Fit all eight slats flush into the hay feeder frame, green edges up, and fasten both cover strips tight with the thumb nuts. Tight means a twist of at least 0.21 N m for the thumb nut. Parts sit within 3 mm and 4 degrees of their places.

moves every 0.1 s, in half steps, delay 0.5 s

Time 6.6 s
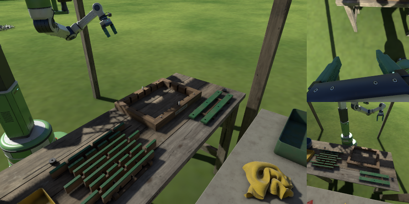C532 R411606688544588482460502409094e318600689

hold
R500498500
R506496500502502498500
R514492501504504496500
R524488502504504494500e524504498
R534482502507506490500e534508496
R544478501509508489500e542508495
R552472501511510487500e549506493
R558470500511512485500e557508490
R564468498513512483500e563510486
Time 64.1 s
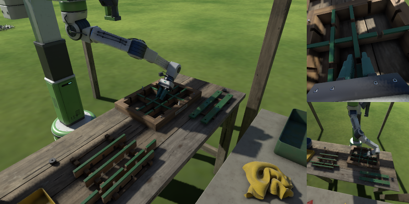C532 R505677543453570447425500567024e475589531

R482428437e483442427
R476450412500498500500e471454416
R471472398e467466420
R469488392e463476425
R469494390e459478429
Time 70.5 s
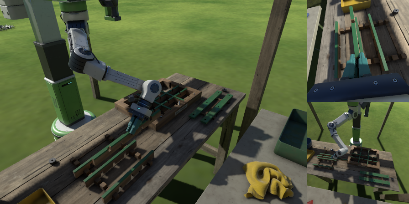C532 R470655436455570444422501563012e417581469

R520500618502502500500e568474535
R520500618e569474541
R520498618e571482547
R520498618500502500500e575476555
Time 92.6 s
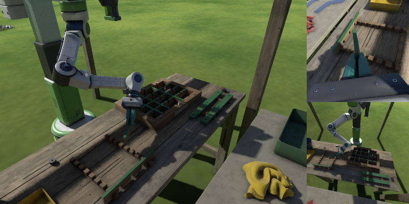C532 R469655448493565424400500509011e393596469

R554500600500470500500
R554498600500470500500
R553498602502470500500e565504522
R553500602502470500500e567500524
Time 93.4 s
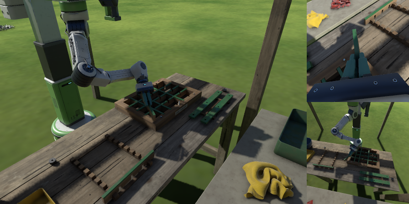C532 R493655493528566430407500463011e417600475

R551502604502470500500
R550514599502470500500
R544526587500472500500
R526538554500482500500
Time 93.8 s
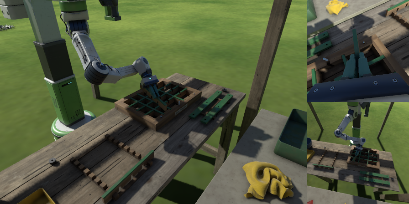C532 R503655511541566437416500446011e428601480

R509542521
R500530502502498500500
hold
hold
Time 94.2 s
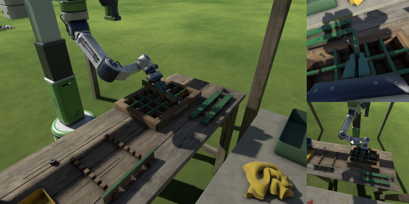C532 R514658534554566448431500428011e443602491

hold
R500502498
R500508498
R500512498
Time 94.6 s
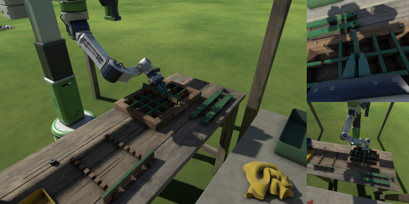C532 R516664537556567451434500425011e444605493

R500512500
R502510500
R502508498
R502510498
R500514498
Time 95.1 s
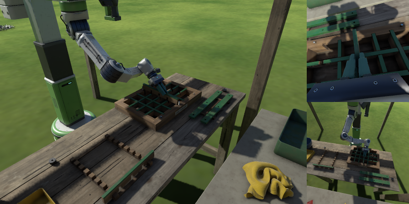C532 R516665536556567451433500425011e444605493

R500522500498500498500
R498530500496500496500
R498530500496500496500
R498528500496500498500
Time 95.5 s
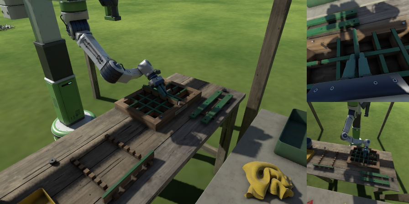C532 R516667536556567451433500425011e444606494

R500520502
R500512502
R500504500
hold
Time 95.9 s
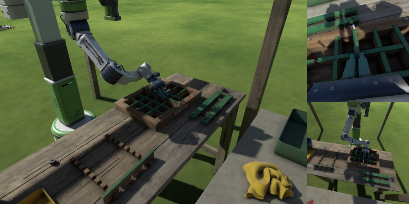C532 R516673536557564449433500425011e443609496

hold
R498502500500500500513
hold
hold
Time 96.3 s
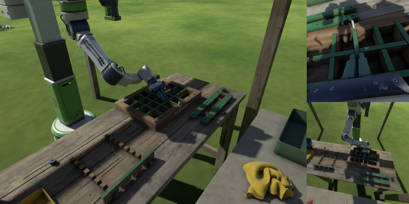C532 R516676536558564449433500425011e443610497

hold
hold
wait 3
R500464500500502500500
R500426498500508500500e511472487
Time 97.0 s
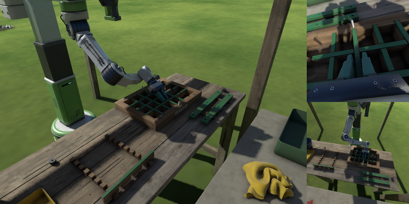C532 R516677536558564449433500425024e443611497

R496398494500516500500e515468489
R495390492500522500500e514472495
R493386484500526500500e514474497
R489386477500526500500e516466495
R486392465498526500500e531412480
R483398453498526500500e538356470
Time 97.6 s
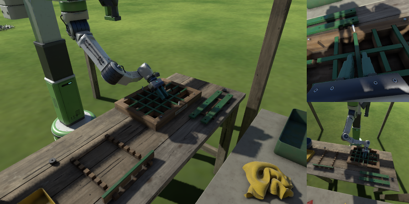C532 R516669536557564447432500427024e444608496

R478414432498526500500e516348463
R471434416500528500500e489362459
R467462398500528500500e469382458
R465484389500528500500e459392459
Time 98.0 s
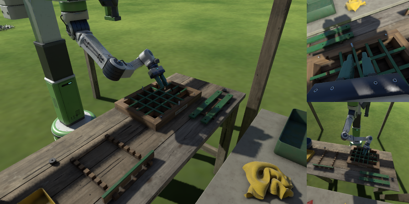C532 R514646533547564439421500439024e447602494

R464496385500528500500e448430461
R464498385500526500500e441464460
R461502387500526500500e437486460
R461498387500526500500
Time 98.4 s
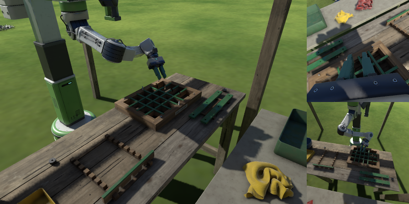C532 R510628520535563431411500455024e450573487

R463500387500526500500
R463500387500526500500
R463500389500526500500
R463498389500526500500e451492481
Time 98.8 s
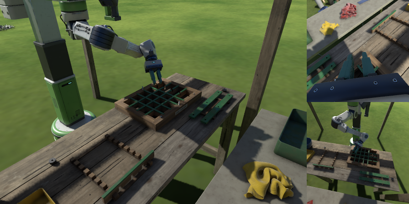C532 R502627497521563425404500473024e440558478

R463498389500526500500e459494485
R461498389500526500500e463498488
R463500389500526500500e469500490
R463500389500526500500e474500492
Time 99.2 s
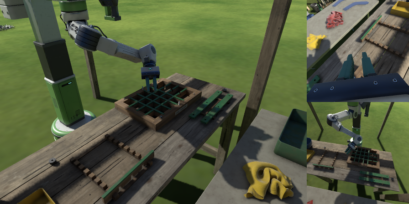C532 R494627473506563423400500492024e427556471

R463498389498526500500
R463498391498526500500
R463500391500526500500
R463498391500526500500e504512500
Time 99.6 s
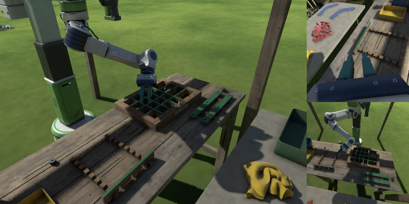C532 R487627450492563423401500511024e417555468

R463498391500526500500e516516503
R465498393498526500500e520522505
R465500395498524500500
R469500398500524500500
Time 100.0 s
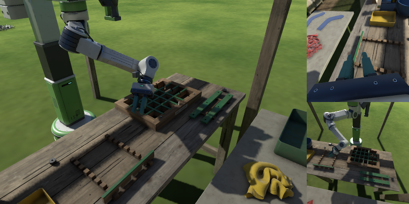C532 R478627423475563427405500532024e413558467

R474498412500520500500
R479498430498516500500
R487500459498510500500
hold
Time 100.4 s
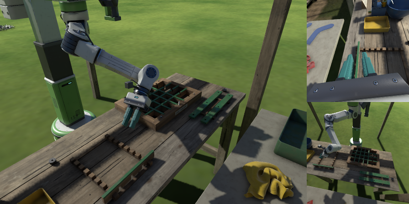C532 R471627403463563432412500548024e416561467

hold
hold
hold
hold
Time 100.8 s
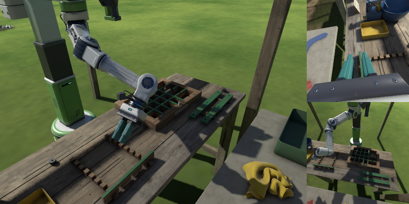C532 R465626384453563439421500561024e426569471

hold
R500504500
R500514500e502510500
R500526500e500524500
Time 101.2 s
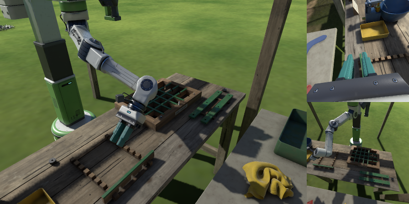C532 R464627382452563439422500562024e428571472

R502538500e500538500
R500546500e500546500
R500556500e502554502
R500554500e500554500
R500550500e500550500
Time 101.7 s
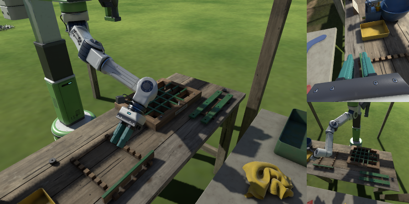C532 R464630383452563439422500562024e428574472

R498550500e500548500
R500548500e500548500
R500546502e500548500
R500538502e498540500
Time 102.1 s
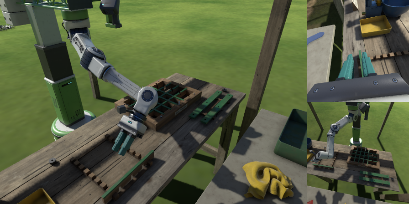C532 R464640382452563439422500562024e429582472

R498536500e498538500
R500534500e500536500
R500536500e500536500
R500538500e500540500
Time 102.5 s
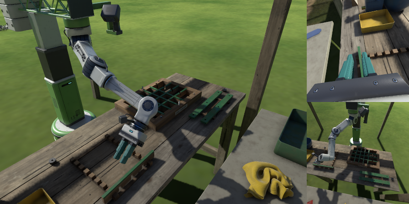C532 R464650382452563439422500562024e429592473

R500538500e498540500
R500538500e498540498
R500534500e496538498
R500524500e498526500
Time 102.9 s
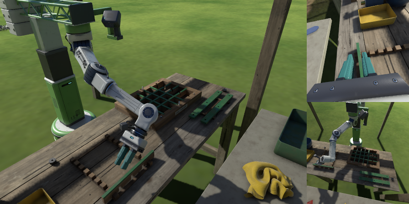C532 R464659383452563439422500562024e429602473

R500510500e496512502
hold
hold
hold
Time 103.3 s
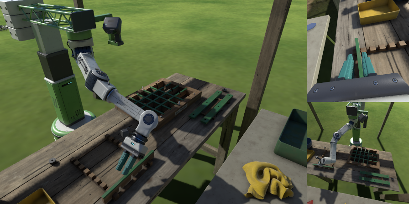C532 R464666383452563439422500562024e429609472

hold
R498520500
R498538500
R500544500
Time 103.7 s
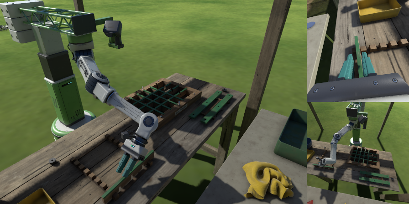C532 R464668382452563439422500562024e428612472

R500534500
R500520500
hold
hold
R498500502502500500476
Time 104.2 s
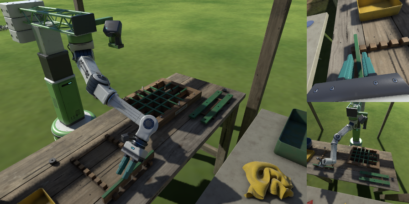C532 R464672382452563439422500562024e429615473

R498500500
R500500500500500500500
hold
hold
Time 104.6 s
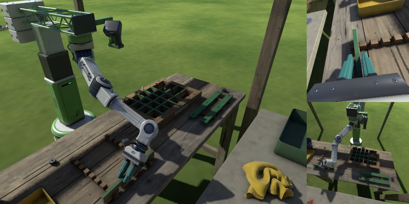C532 R464677382452563439422500562024e431619474

hold
hold
hold
R498474500
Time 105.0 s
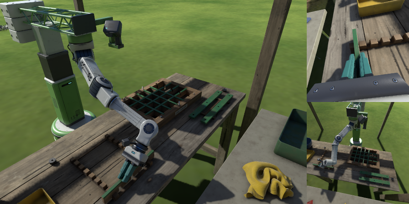C532 R464677382452563439422500562012e431619474

R500442500
R498412500
R500406502e481434487
R498414500e487440491
R500432500e490456497
R500464500e494478496
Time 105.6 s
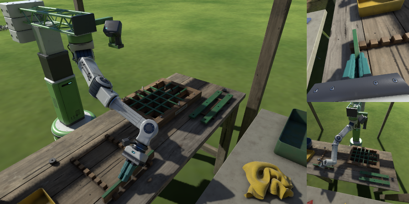C532 R464676383452563439422500562011e430618474

R500486500e498494500
Re500498502
hold
hold
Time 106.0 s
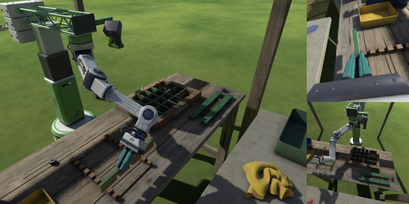C532 R464656382452563439422500562011e426604471

hold
B500501500
B500506500
B501512500
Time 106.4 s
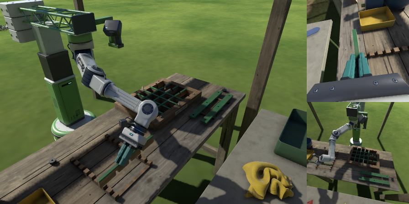C532 R464653382452563439422500562011e426603471

B502518500
B502524500
B502531499
B503537499
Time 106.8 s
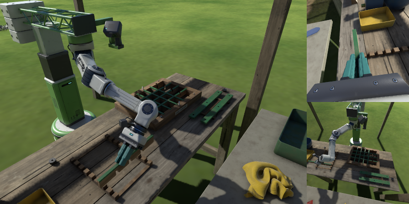C532 R464653382452563439422500562011e426603471

B504542499
B504546500
B504551499
B504556499
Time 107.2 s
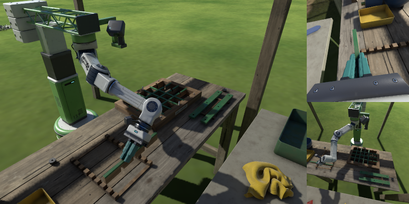C532 R469653388452563439422500562011e431603476

B505560499
B505563500
B505566499
B505568499
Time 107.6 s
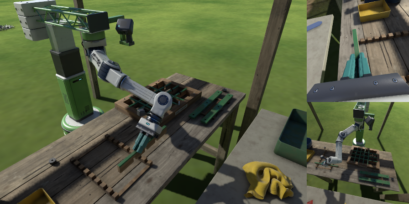C532 R481653400451563439422500562011e443603489

B506570499
B506571499
B506572499
B506573499
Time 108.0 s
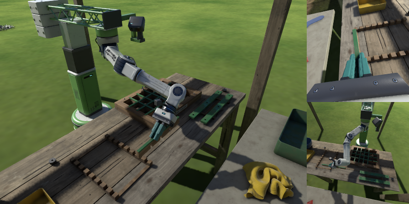C532 R499653419451563439422500563011e461603508

B506572499
B506571499
B505569499
B505567499
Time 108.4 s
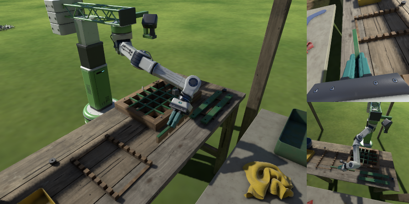C532 R519653441451563440422500563011e482603530

B505565500
B505562499
B505558499
B505554499
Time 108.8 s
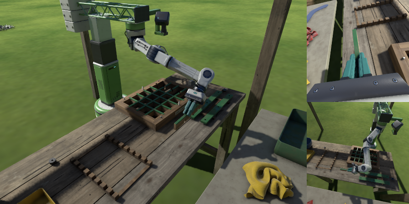C532 R541653463451563440422500563011e504603552

B504550500
B503545500
B503539499
B503534499
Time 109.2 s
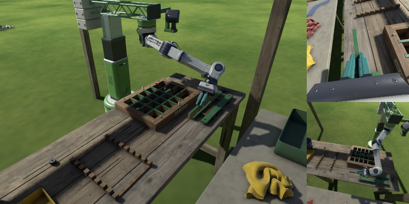C532 R561653483451563440422500563011e523603572

B502528500
B502522500
B501516500
B501510500
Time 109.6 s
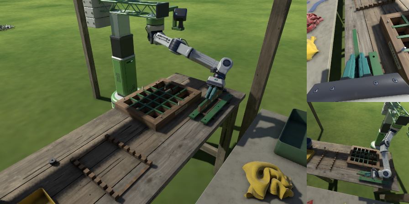C532 R576653499451563440423500563011e539603588

hold
hold
hold
hold
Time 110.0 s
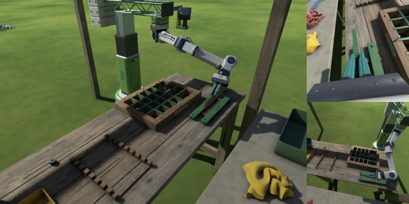C532 R584653508451563440423500563011e548603597

hold
R498500502500498500500
R487500511500490500500e447484482
R474500522500480500500e404476470
